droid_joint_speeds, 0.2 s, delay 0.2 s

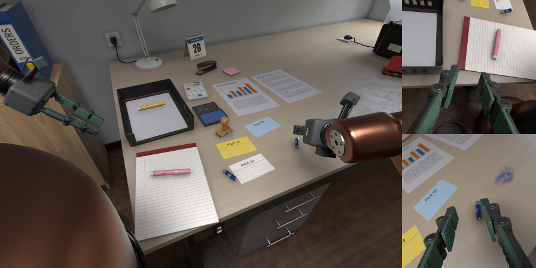R joints 28 73 2 110 -115 60 19, 699 -370 114, 77 15 -61, 18 -98 -2, 40. L joints 27 63 18 133 -82 88 -9, 450 200 165, 34 -60 -73, -87 -49 0, 35. Torso joints 203. Camera 163 -265 517, 68 31 -67, 39 -92 -3

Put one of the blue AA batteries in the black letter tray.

[0.02, -0.02, -0.03, -0.02, -0.02, -0.01, 0.00, 0.71, -0.02, 0.00, 0.04, -0.04, 0.02, 0.03, -0.05, 0.75, -0.001]
